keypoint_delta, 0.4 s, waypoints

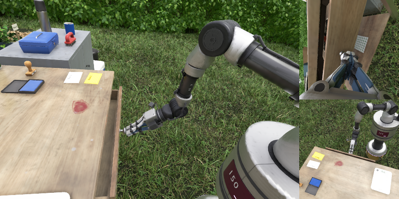R -28 581 522, -81 59 -9, 58 81 6, 0. Camera 626, 7 59 80, 99 -11 0

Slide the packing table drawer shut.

R405501490500498500500498500
